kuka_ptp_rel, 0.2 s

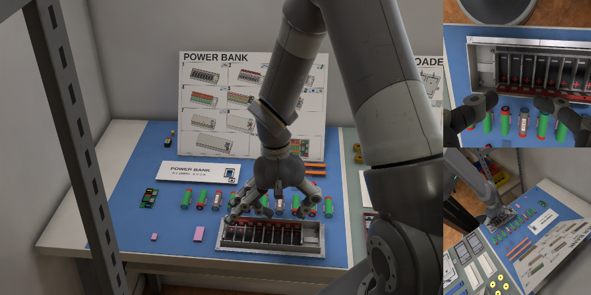R joints 22 37 4 117 -25 34 -57, 488 -167 51, -7 -7 -99, 71 69 -10, 50, tips 0 -40 166, 30 125 157, 0 34 164, -30 124 157. Torso joints 818. Base. Camera -150 449 860, 67 -47 -57, -60 -80 -5

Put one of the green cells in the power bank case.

PTP_REL {A1 0.58, A2 -0.24, A3 0.28, A4 -0.74, A5 -0.04, A6 1.34, A7 -1.14}
GRIP(36.4)
SET_thumb({thumb_x 0.0, thumb_y 2.3, thumb_z -0.5})
SET_middle({middle_x 0.0, middle_y -7.6, middle_z -1.1})
